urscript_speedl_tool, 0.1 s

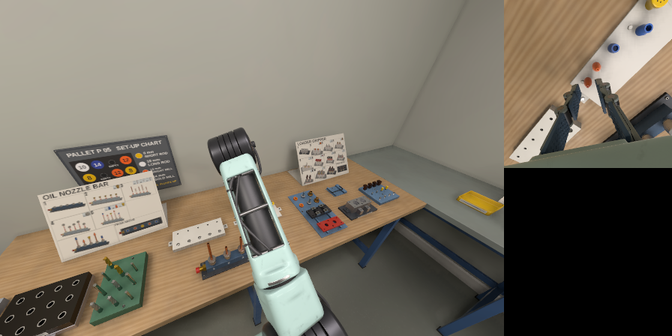R -51 672 618, 0 100 0, 97 0 -22, 32. Base. Camera 739, 0 55 83, 100 0 0

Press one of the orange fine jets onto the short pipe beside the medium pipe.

speedl(in_tool([0.002, 0.001, 0.070, 0.00, 0.00, 0.00]), a=5)
rq_move(199)
set_base([0.000, 0.000, 0.00])
